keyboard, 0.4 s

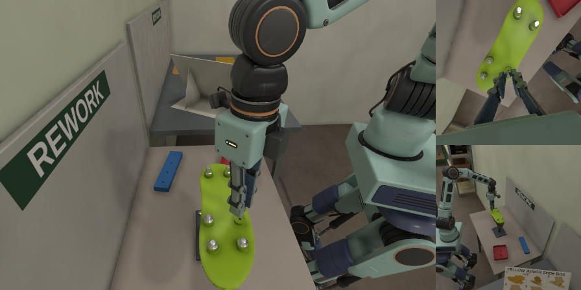R 51 318 271, 0 100 0, 63 0 78, 17. Base. Camera 576, 1 58 81, 100 -2 0

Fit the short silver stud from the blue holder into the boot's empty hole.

> d1 f14 q4 x6
